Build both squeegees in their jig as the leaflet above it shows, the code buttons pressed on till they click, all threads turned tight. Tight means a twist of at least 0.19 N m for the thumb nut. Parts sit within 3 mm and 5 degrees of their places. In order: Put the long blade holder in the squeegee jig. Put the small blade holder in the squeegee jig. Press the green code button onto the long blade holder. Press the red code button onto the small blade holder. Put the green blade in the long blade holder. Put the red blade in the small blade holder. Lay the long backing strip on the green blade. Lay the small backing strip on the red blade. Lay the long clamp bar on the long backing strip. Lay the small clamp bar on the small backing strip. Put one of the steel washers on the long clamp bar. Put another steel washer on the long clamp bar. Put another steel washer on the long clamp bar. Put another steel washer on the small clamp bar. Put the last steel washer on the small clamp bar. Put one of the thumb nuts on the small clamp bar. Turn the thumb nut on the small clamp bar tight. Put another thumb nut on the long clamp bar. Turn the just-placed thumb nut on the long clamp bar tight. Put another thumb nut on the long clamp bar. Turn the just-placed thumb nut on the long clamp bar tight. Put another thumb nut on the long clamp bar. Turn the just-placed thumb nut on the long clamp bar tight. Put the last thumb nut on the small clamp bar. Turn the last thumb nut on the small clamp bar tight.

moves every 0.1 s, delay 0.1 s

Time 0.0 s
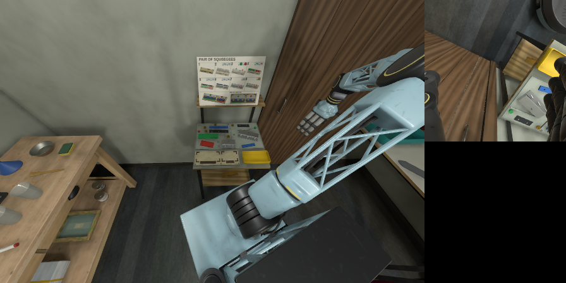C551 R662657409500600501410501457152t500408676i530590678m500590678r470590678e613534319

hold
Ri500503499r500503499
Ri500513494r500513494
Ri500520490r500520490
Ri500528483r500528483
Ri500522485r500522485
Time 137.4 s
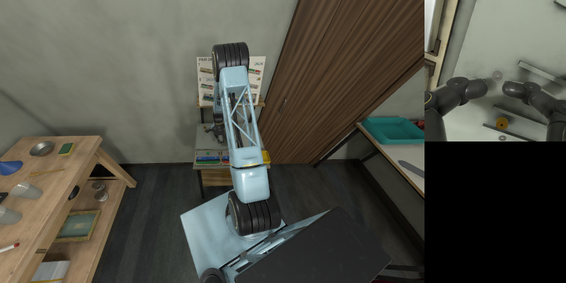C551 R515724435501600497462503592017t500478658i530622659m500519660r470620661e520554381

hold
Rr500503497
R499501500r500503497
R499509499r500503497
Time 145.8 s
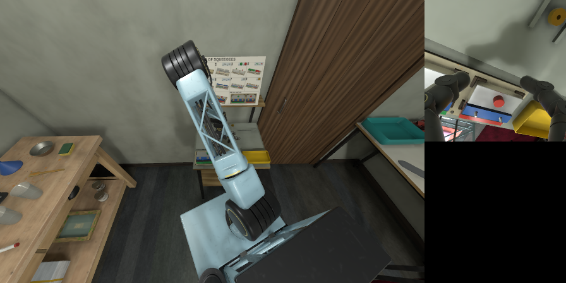C551 R526717419518598502588484545071t500451676i530624657m500546678r470622660e485551365

R531501527511543495500t500501499e473533508
R531501527512542495500t500499500e476535509
R532501528513542495500t500499500e478536510
R531501527514542496500e479539510
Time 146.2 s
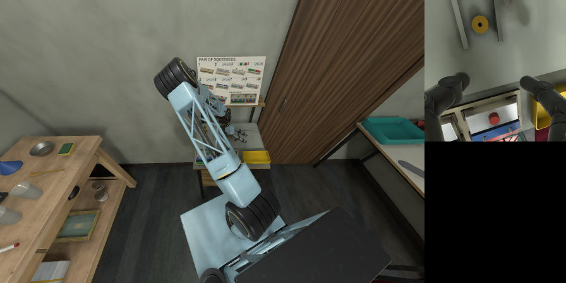C551 R541717432526597503594476475071t500452676i530624657m500546678r470622660e474564368

R531501526515541496500e482539510
R529501525514538496500
R522500520512530497500
R515500514509521498500
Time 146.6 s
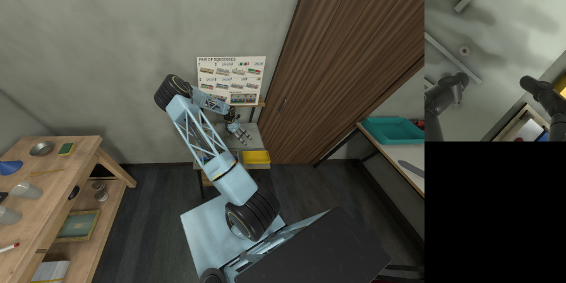C551 R553717443533594505563482424071t500451676i530625657m500546678r470622660e467580373

R508500506505511499500
R503500502
hold
hold
R504508501
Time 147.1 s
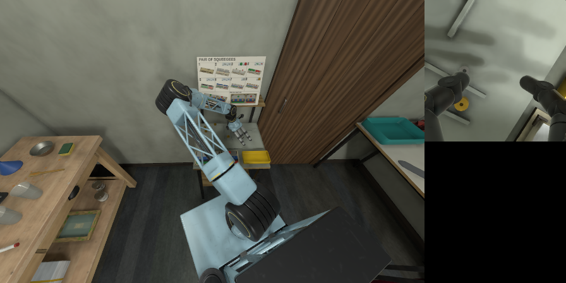C551 R556717445535594506551486415071t500451676i530625657m500546678r470622660e466586375

R507515502
R507517502
R504513501
R502510500
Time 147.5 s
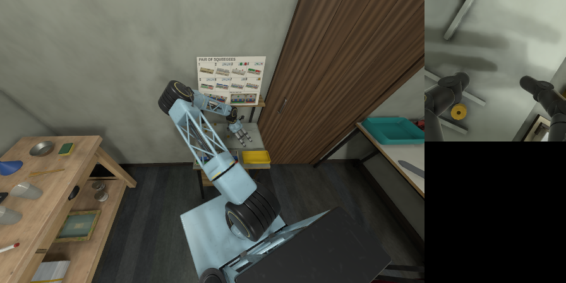C551 R558722446535594506551486415071t500451676i530625657m500546678r470622660e468589377

R501509500
hold
R500502499
R506502496
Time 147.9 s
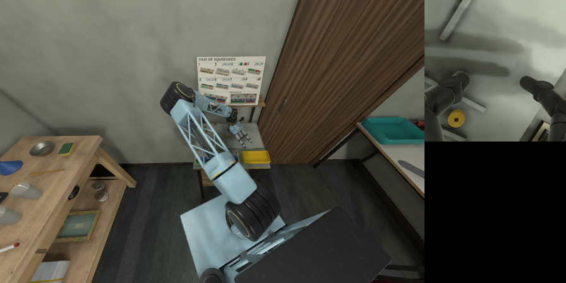C551 R559725446535594506551487415071t500452676i530625657m500546678r470622660e469590379

R513502492
R518501489
R517501490
R509501494t500501501
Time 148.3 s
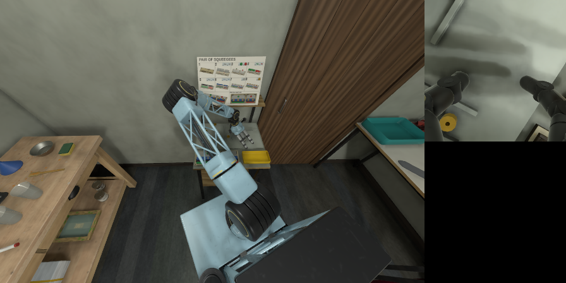C551 R563725444534594507552487415072t500450676i530625657m500546678r470622660e472588380

hold
R501502499
hold
R501501499t500502500
R500494499
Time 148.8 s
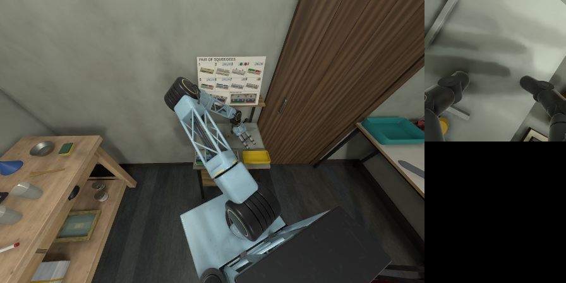C551 R565725442534594507552487415072t500451676i530625657m500546678r470622660e474586381

R498487500499500500500t500502498m500498497r500503497
R494488507500501506500t500505493m500495492e507489500
R490495515500501512500t500507488m500492488e525485509
R489502521500501516500t500509484m500491485
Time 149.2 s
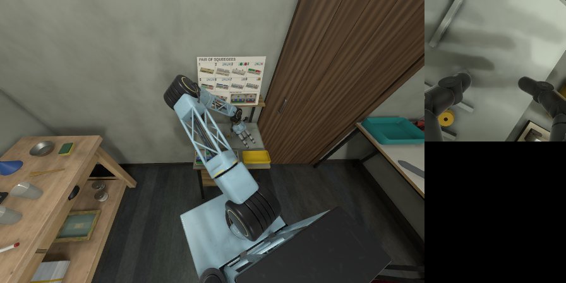C551 R564722443532595506552488415066t500454674i530625657m500543674r470621660e474584380

R489505523501501517500t500510487m500490490
R491504518501501515500t500508492m500490495
R493502513501501511500t500505497m500490499
R496501507t500503499m500489499
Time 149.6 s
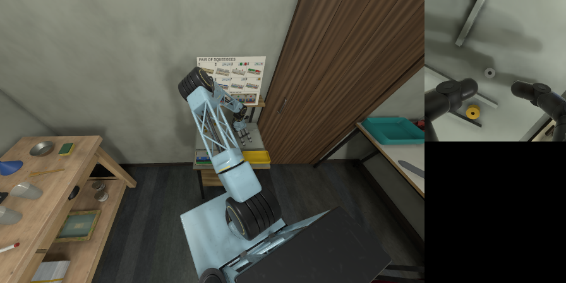C551 R558723452510599506551500414039t500467658i530625657m500529660r470621660e489579385

R498501502500500503500t500503501m500495500
Rt500505502m500495500
Rt500506501
hold
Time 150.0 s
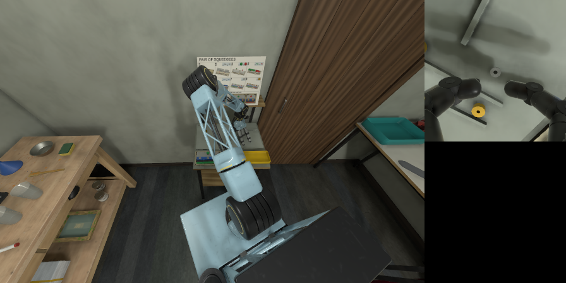C551 R558724453506600506551502414028t500470657i530625657m500522660r470621660e493578387

Rt500504500
Rt500504500
Rt500504500
Rt500500499i500499501m500497499
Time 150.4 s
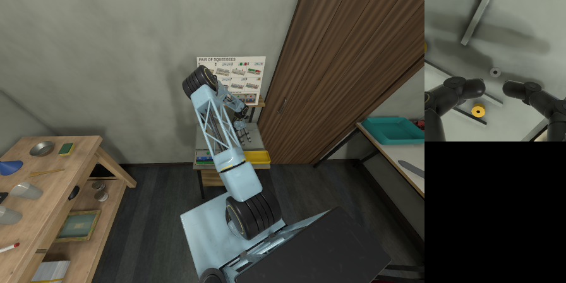C551 R558724453506600506551503414021t500476658i530625657m500520660r470621660e493578387

Rt500500499i500501500m500499500
Rt500501500m500501500r500505496
Rt500502500m500501500
hold
Rr500501499
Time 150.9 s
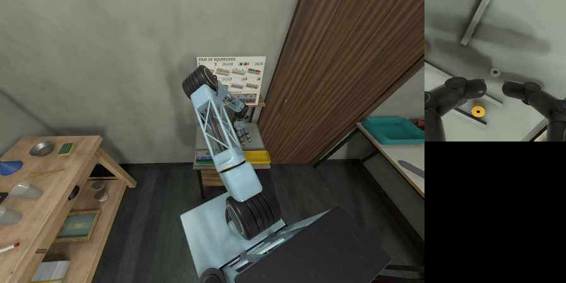C551 R558724453506600506551503414019t500477658i530625657m500519660r470624658e493578387

R502508501
R503517501
R503522501
R502519501
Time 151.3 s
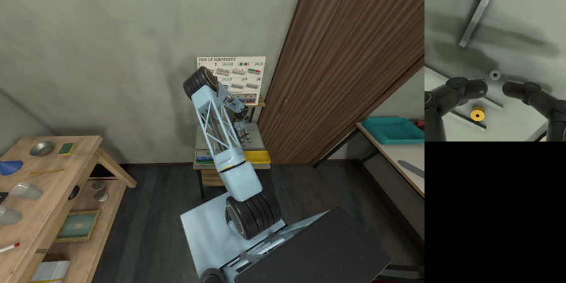C551 R558727453506600506551502414018t500478658i530624658m500519660r470625657e494580388

R501512501
hold
hold
Rm500500501
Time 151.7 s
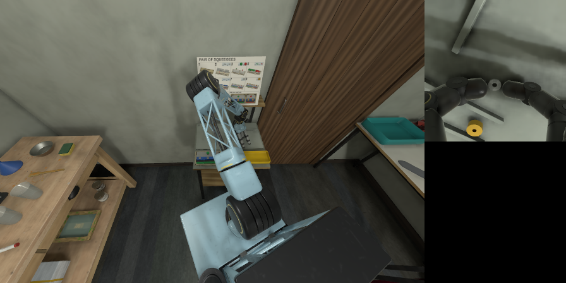C551 R559732454506600506551502414018t500478658i530624658m500519659r470625656e495584390

Rt500504500m500496500
Rt500505500
Rm500496500
Rt500504500m500496500
Rt500503500m500496500
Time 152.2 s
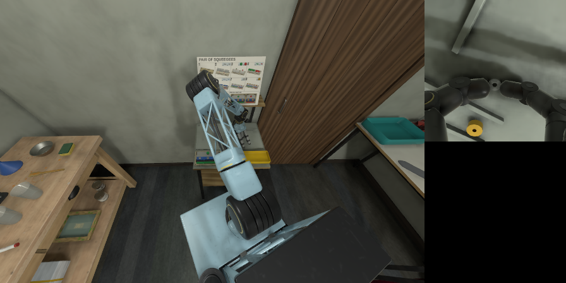C551 R559732454506600506551502414010t500482658i530624658m500515659r470625656e495584390

Rt500499500m500499500
Rt500501498i500498501m500496497r500496503
Rt500504497i500494505m500492495r500493506
Rt500505497i500491507m500492495r500493506
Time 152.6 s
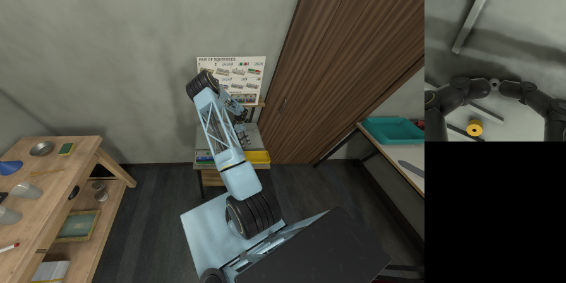C551 R559732454506600506551502414009t500482658i530623658m500515660r470625656e495584390

Rt500506497i500492506m500491496r500493506
R499498501501500500500i500492506r500492506
R499494501r500492506
R499490501i500495504r500492506
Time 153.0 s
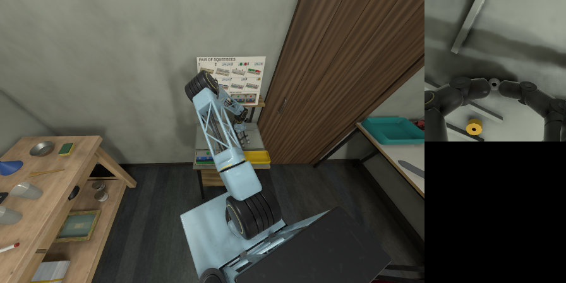C551 R559732453507600505551501414009t500482658i530614666m500514660r470620660e494584390

R500487500r500492506
R500484499r500492505
R499482499r500492505
R499486499r500492505
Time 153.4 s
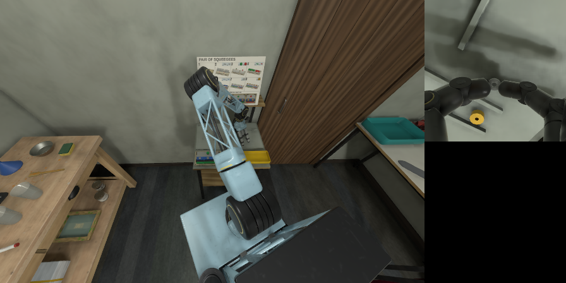C551 R559727453506600506551502414009t500482658i530608670m500514660r470610668e494580388

Ri500499500r500492505e495498497
Rr500492504
Ri500498501r500493504
Ri500495503r500494503
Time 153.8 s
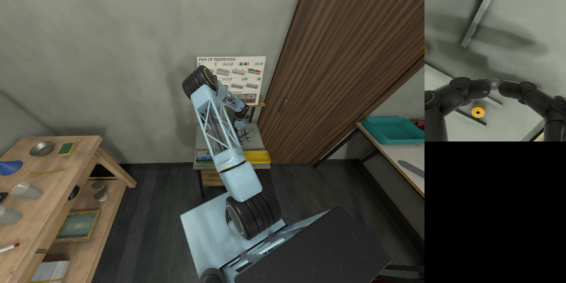C551 R558723453506600507551502414009t500482658i530607671m500514660r470600674e493578387

R496500494499493500500i500494503
R490499487499485500500
R483498477498474500500i500497502
R477498469498466501500i500496502
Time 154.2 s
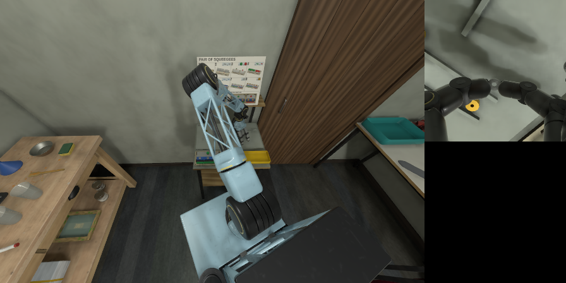C551 R556723450506600507563502422009t500482658i530601674m500514660r470595676e494576386

R474498464497460501500
R473497463497459501500i500499500
R472497463498458501500i500499500
R472498463498458501500i500498501e514472486
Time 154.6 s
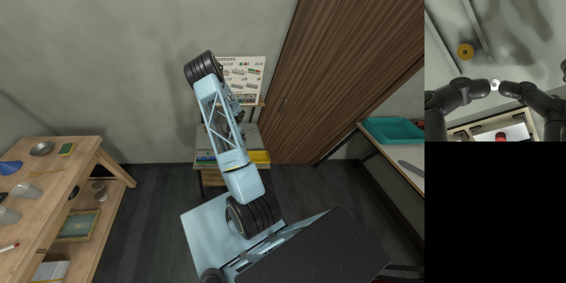C551 R545722435502600505595500468009t500482658i530598675m500514660r470595676e498562380

R473498463498458501500e515474486
R473498463498458502500e518476487
R473498463499458502500
R473498463499458502500
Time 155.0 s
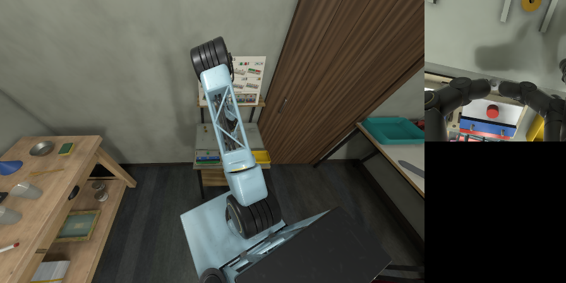C551 R534721420498600503596501528009t500482658i530596676m500514660r470595676e505551374

R472498463500458503500
R473498463500458503500
R475498463501459503500
R474498465501461503500
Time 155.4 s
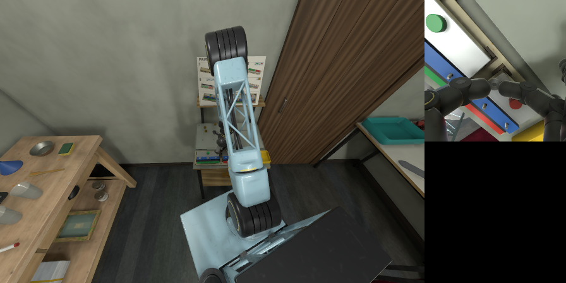C551 R522720405494600502563502578009t500482658i530596676m500514660r470595676e515542370

R479498472500469503500
R485499480500478502500
R492500489500488501500
hold
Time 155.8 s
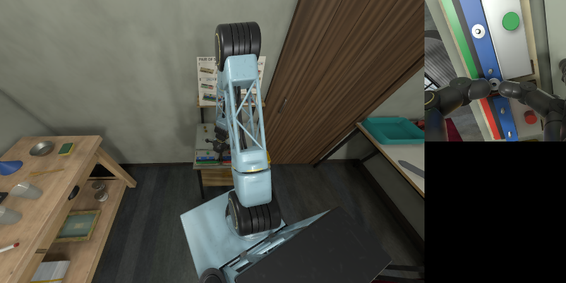C551 R514720394491600500526502596009t500482658i530596676m500514660r470595676e522538368

hold
hold
R495503501
R490506502
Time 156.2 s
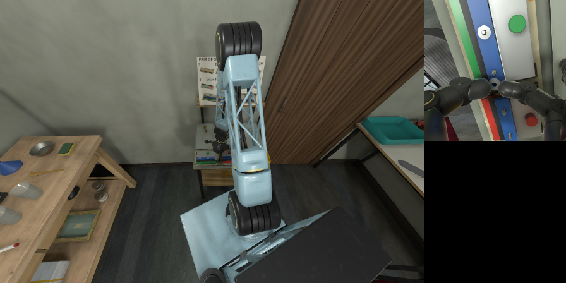C551 R514720394491600500525502597009t500482658i530596676m500514660r470595676e523538368

R492507502
R497506500
R501505499
R501505499
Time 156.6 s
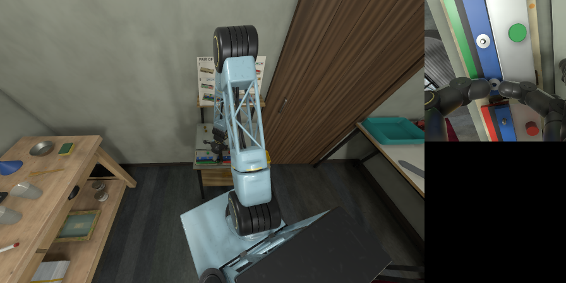C551 R512723394491600500525502597009t500482658i530596676m500514660r470595676e521541370

R500504500
hold
hold
hold
R500502500
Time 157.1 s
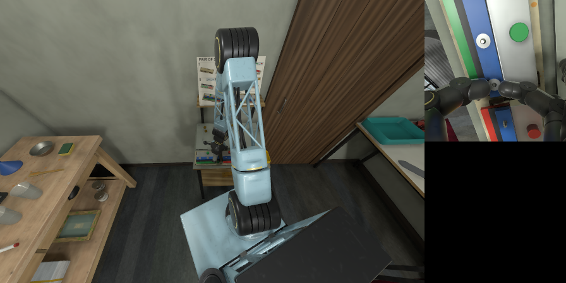C551 R512724394491600500525502597009t500482658i530596676m500514660r470595676e522542371

R500504500t500505498m500493497
Rt500502499m500498499
Rt500499500m500501500
hold
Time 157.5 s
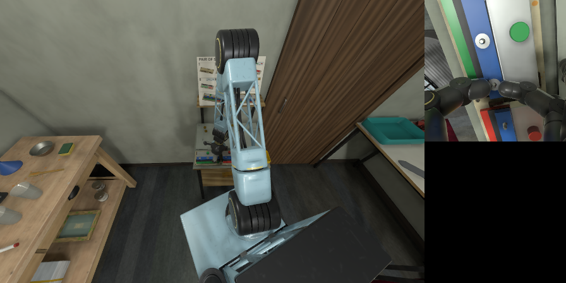C551 R512725394491600500525502597009t500482658i530596676m500514660r470595676e523543372

Rt500498500
Rt500497500i500510495m500504500r500510495
Rt500497500i500517490m500505500r500517491
Ri500517490r500517490
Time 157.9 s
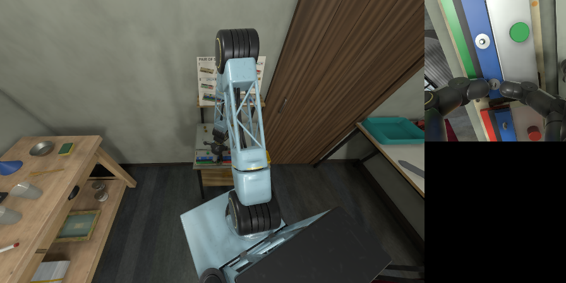C551 R512725394491600500525502597013t500480658i530600674m500516660r470600674e523543372

Ri500515490r500515490
Ri500513490r500511491
Ri500510492r500511491
hold
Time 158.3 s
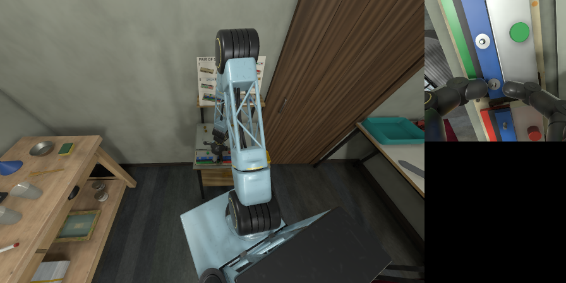C551 R512725394491600500525502597018t500478658i530620662m500520660r470618662e523543372

Ri500503497
hold
Ri500501499r500501499
R500498500
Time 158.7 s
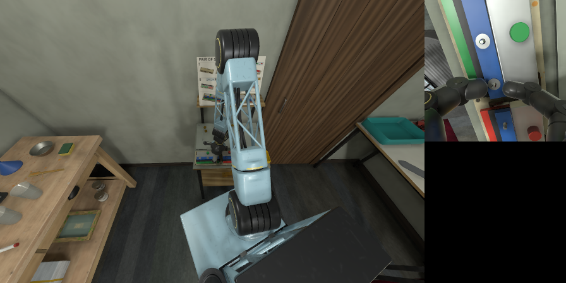C551 R512725394491600500525502597018t500478658i530623658m500520660r470624658e523543372

R501487500
R503476503t500498500m500502500
R509471516503506499500t500495500m500505500
R515476532506513498500t500491500m500509500
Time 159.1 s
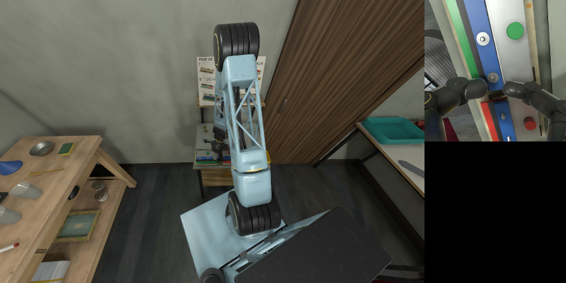C551 R512720394491600500525502597019t500478658i530625657m500520660r470625657e521539368

R522487547508519497500t500489501m500511500
R525497556510522497500t500488502m500511502
R527503560512524497500t500488507m500511507
R529504561513525498500t500488511m500508509
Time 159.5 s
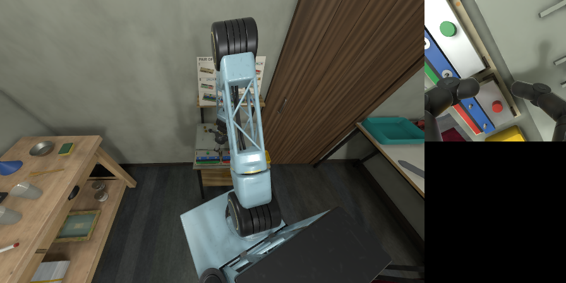C551 R522714415497599514551490585043t500466659i530625657m500533661r470625657e519536365

R528504561514524500500t500488515m500510514
R528504561514524501500t500491512m500505510
R529504561515524502500m500506508
R528504561515523503500t500496503
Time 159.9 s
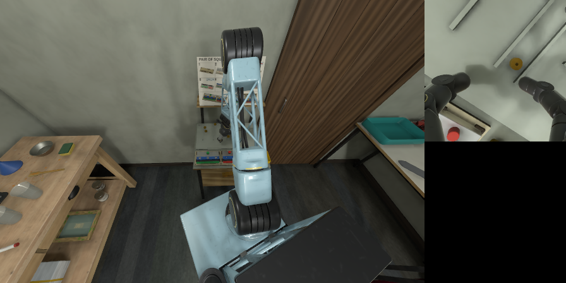C551 R533715440504595531577477560069t500451675i530625657m500544676r470625657e526542372

R528503561516523504500t500499501e553523520
R528503561516522505500t500501499e553527520
R527503560517521506500t500503499
R527503557516520506500
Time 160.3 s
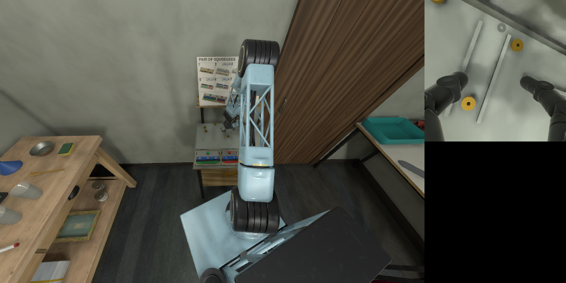C551 R545717465512587547592473527074t500449677i530625657m500547678r470625657e543552381

R522503545513515506500
R514502532510510504500
R507500516507505502500
R502500506
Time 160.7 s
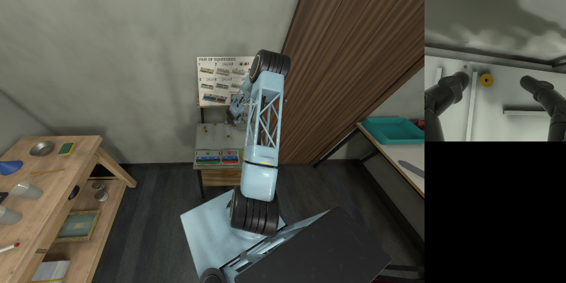C551 R553718482517580558597477504072t500451676i530625657m500547678r470625657e558562386

hold
hold
R502506506500500500500
R503511512
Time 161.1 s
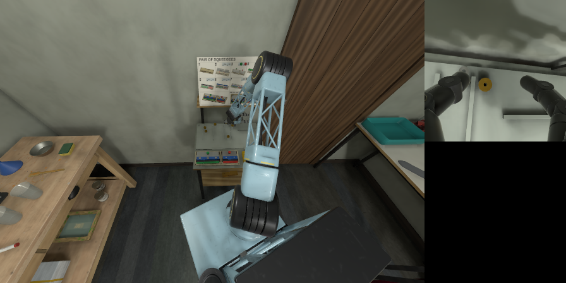C551 R553718483517579559597477503072t500451676i530625657m500547678r470625657e560564386

R502514512
R500511508
R500510502
R500508501
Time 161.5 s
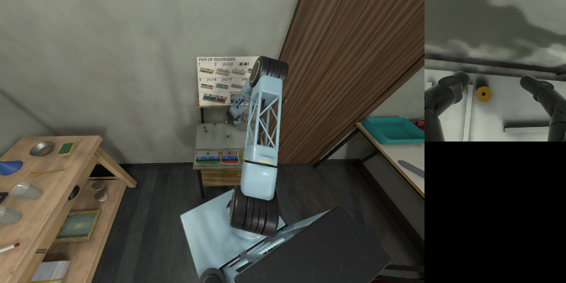C551 R554723487517579559597477503072t500451676i530625657m500547678r470625657e560569389

R500505500
R499502500
R493502501
R486502502t500499500
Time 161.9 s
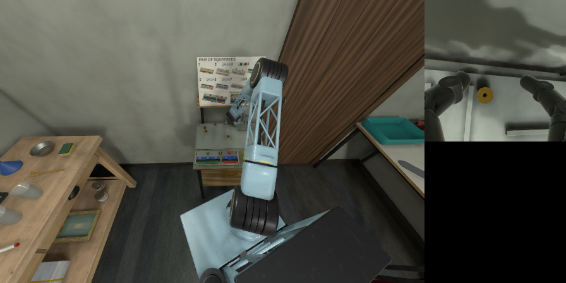C551 R553724488516579559597477503071t500452676i530625657m500547678r470625657e560570390

R481502503t500498500
R480502502t500497500
R481501501t500496500
R480501499
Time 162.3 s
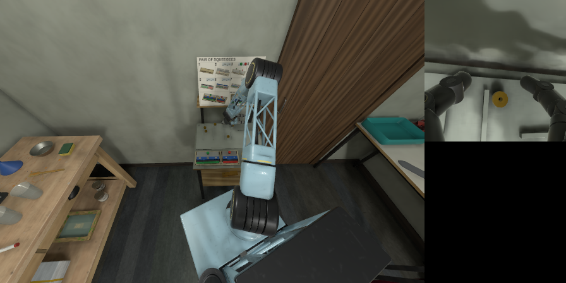C551 R547725489516579559597477503069t500454676i530625657m500547678r470625657e556571391

R481501497t500495500
R482501494
R485502490
R487502486
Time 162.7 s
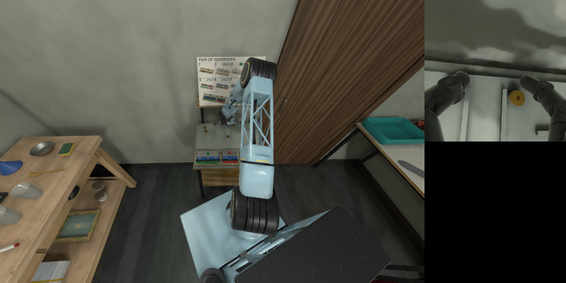C551 R539724487516579559597477503072t500452675i530625657m500547678r470625657e551570392

R489502484
R490502483t500496501
R492501482
R493502481
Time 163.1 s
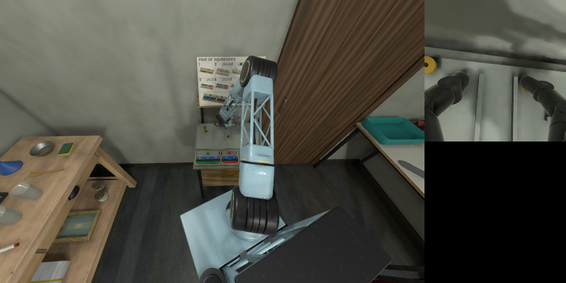C551 R535724481516579559597478503072t500451676i530625657m500547678r470625657e550569391

R494502482
R495502481
R498502480
R499502480t500499500
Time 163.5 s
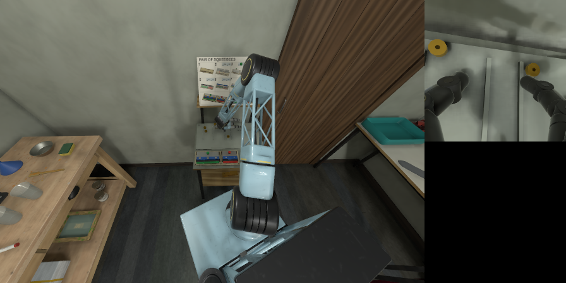C551 R533724474516579559597478503073t500450676i530625657m500547678r470625657e551567390

R499502480e506496497
R499502480
R500502480
R500502480t500499500
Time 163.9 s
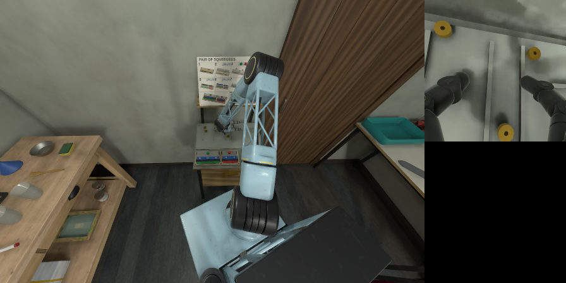C551 R532724466516579559597478503073t500450676i530625657m500547678r470625657e554565389

R500502481
R500502480
R500502480t500499500
R500502480t500500501
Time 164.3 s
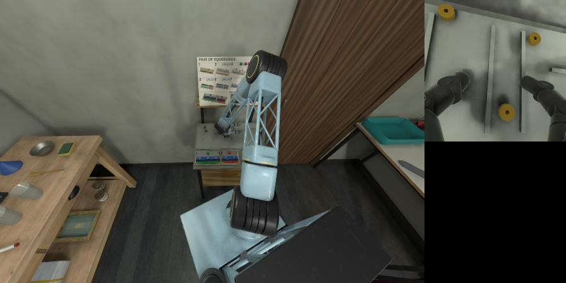C551 R532724458516579559597478503073t500451676i530625657m500547678r470625657e555564387

R500502480
R500502480
R500502481t500499500
R500502483
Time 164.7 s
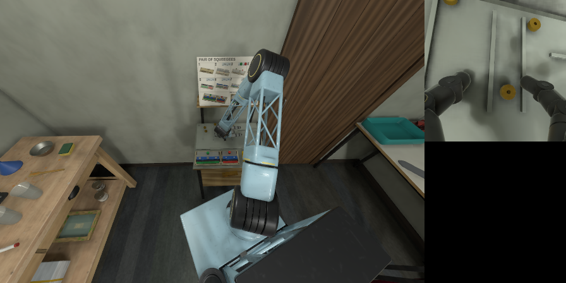C551 R532724451516579560597478503071t500452676i530625657m500547678r470625657e557562386

R500502489
hold
hold
hold
R500493496t500498500
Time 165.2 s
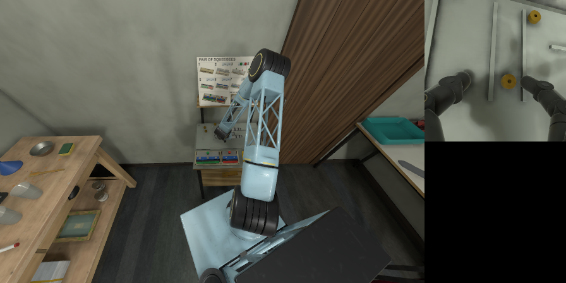C551 R532724447516579559597478503071t500452676i530625657m500547678r470625657e557562386

R498486494498501500500t500500497m500498497
R495487496495507506500t500505492m500495492
R493495500492513511500t500509487m500492487
R492500504489517514500t500511484m500491485e498491494
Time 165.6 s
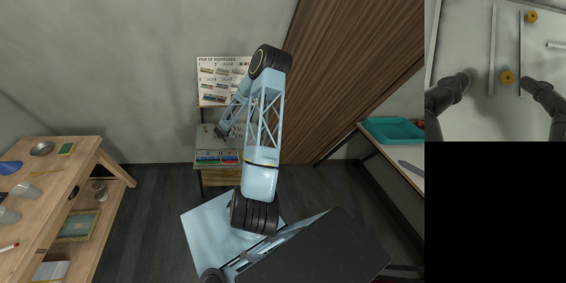C551 R531721446516580558598479502070t500452675i530625657m500545677r470625657e556557383

R491501504488518515500t500511488m500490489e486490495
R491500504489517513500m500490495e476490496
R492500504491514510500m500490499e475492498
R494501503492512508500t500502500m500489500e488498500
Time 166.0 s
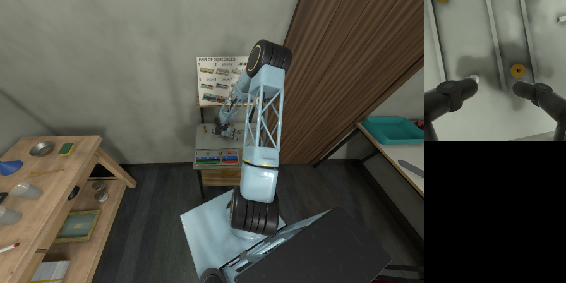C551 R528721447511591540597498477042t500466658i530625657m500531660r470625657e552553381

R496501503493511507500t500503501m500495500e507504502
R495502503492512507500t500505502m500495500e529512505
R494502504490514507500t500506501m500497500e541518506
R494503504489517508500
